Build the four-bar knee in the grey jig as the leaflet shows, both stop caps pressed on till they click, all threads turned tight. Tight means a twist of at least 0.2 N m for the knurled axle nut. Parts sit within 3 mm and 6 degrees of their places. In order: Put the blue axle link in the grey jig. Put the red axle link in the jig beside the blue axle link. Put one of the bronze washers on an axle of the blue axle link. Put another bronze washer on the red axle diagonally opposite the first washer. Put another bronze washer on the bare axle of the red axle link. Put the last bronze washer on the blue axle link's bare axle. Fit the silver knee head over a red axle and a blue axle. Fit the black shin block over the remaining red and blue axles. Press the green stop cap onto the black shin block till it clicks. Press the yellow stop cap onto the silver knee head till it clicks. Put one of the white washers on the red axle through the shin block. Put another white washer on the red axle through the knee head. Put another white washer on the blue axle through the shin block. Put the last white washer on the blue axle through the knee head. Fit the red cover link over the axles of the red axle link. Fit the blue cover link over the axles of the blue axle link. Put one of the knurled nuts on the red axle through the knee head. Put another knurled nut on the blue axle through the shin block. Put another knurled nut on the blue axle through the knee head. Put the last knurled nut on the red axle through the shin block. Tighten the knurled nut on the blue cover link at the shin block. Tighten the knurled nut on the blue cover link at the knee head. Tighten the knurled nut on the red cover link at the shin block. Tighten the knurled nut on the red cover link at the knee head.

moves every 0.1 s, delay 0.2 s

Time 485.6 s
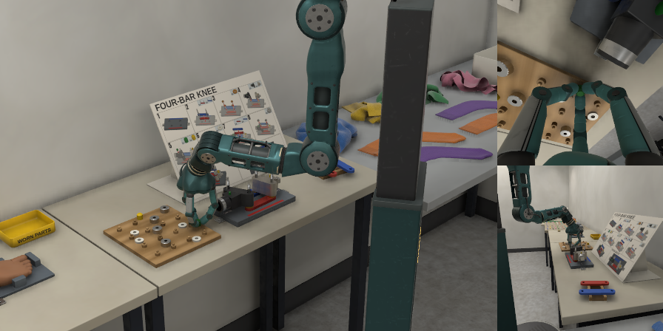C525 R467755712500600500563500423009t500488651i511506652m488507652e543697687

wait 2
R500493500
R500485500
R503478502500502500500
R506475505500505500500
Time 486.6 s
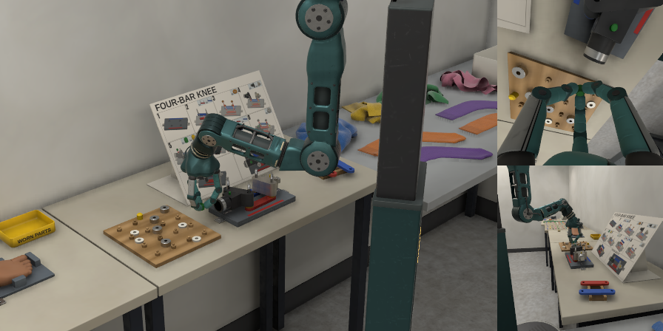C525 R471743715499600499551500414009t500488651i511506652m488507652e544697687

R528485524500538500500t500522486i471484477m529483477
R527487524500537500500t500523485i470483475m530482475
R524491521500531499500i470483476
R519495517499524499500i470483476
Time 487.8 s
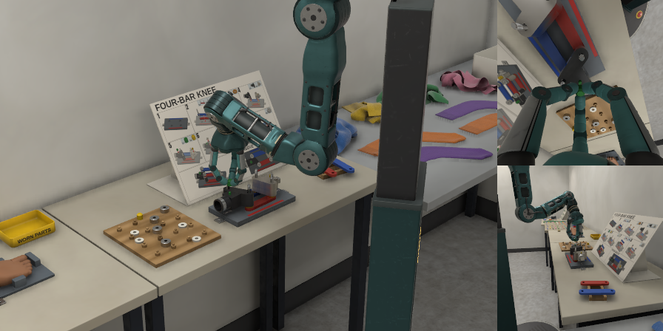C525 R488735730499600499471499404009t500488651i511506652m488507652e541697688

R500509500
R500506499
R500506499
R500507500t500517490i476488484m524486483
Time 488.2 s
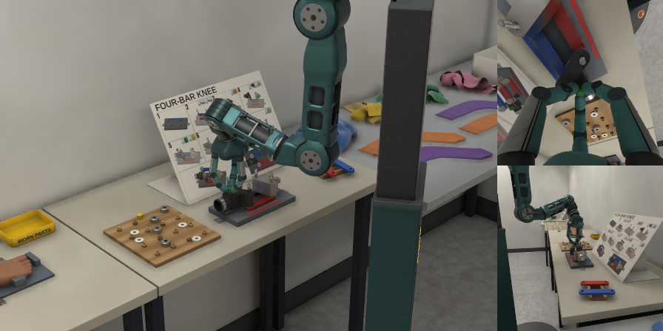C525 R488740730499600499471499404009t500488651i511506652m488507652e542697687

R500507500t500516491i478488485m523487484
R500507500t500517490i476488483m524486483
R501509500t500519489i474486481m527484481
R500511500t500522487i471485478m529483478
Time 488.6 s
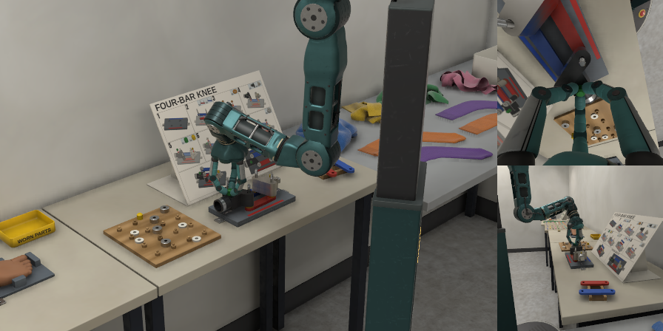C525 R488742730499600499471499404009t500488651i511506652m488507652e542697687

R500512501t500523486i470484477m531482476
R501512500i470483476m530483476
R501511500
R501506500
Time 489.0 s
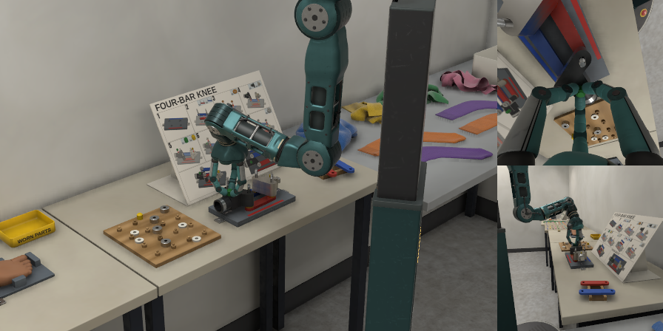C525 R488742730499600500471500404009t500489651i511506651m488507651e542696687

R501501500
R500498500
R500496500
R501495500
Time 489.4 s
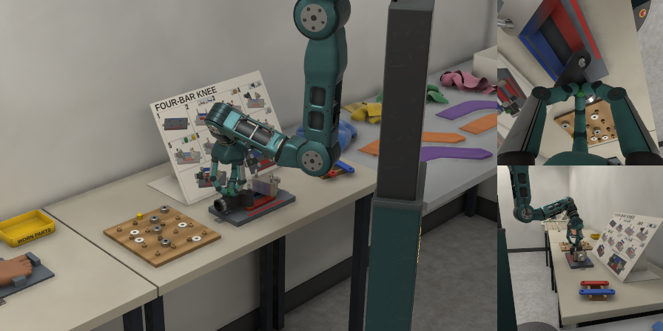C525 R488742730499600499471499404009t500488651i511506651m488507651e543697687

R501495500
R500496500
hold
hold
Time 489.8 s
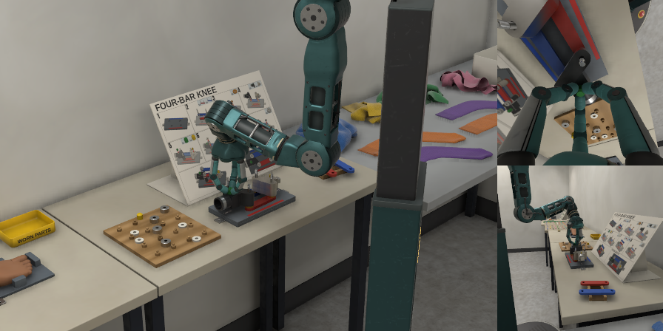C525 R488741730499600499471499404009t500488651i511506651m488507651e542697687

hold
R500501500t500513493i484490490m516490490
R500503500500499500500t500501500i499500500m501500500
Rt500499500i501500500m499500500
R500501500500499500500t500499499i501500499m499500499
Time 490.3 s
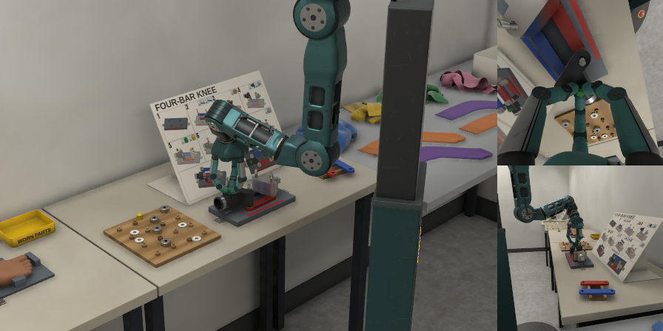C525 R488741730499600499471499404009t500488651i511506652m488507651e542697687

R500500500t500498499i501501499m499500499
Rt500498499i501501499m499501499
R500499500500501500500t500498500
R500498500
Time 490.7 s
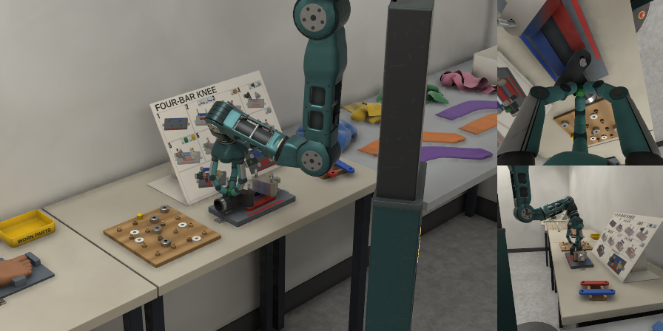C525 R488741730499600499472499404015t500485651i513508652m485509652e543697687

R500492500500501500500
R498486499500500500500i501501501m500500501
R489486494500497500500t500498501i502501501
R477491488500494500500i502501501m499500501
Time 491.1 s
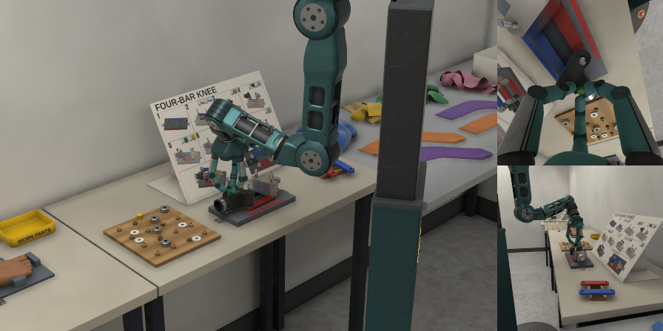C525 R488739730499600499471499404017t500483651i514508651m485509651e542697687

R463500482500489500500t500498501
R452506478500485500500i501501500
R445510478500483500500
R442511482500482500500
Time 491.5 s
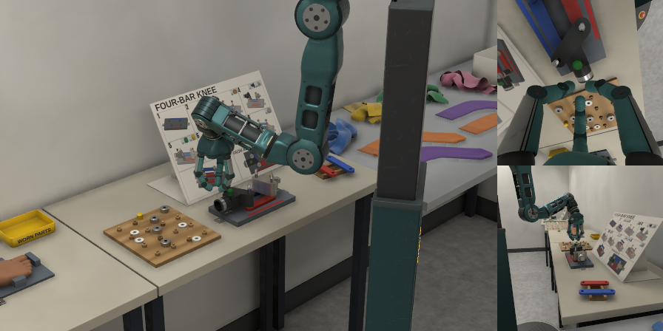C525 R477737724499600499483499401020t500481652i516509652m484509652e536696689

R440511490500482500500
R440511497500482501500
R441510504500482501500
R445510508500483501500
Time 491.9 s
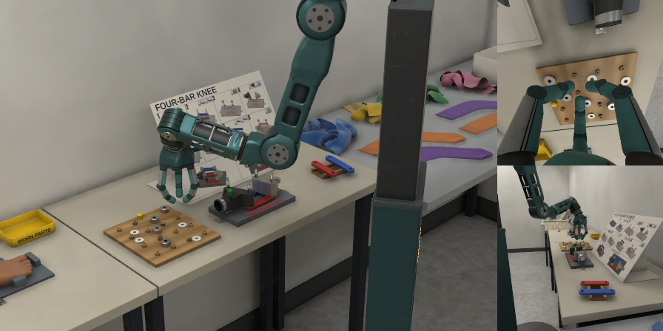C525 R452741718501600500509500400021t500481652i516509652m484509652e520694691

R455511509500487501500
R467512507500491501500
R482508504500495501500
hold
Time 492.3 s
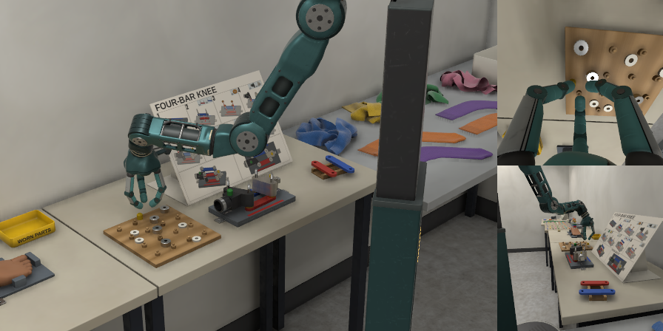C525 R430746721501600500530499405021t500481652i516509652m484509652e502686693

hold
hold
hold
hold
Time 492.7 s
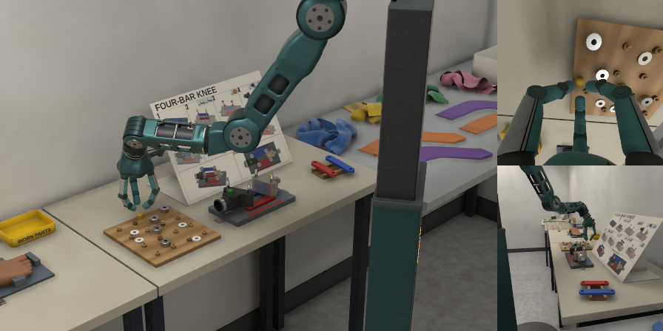C525 R427747721500600500533500406021t500481652i516509652m484509652e498684694

R500501501
hold
R500500501
hold
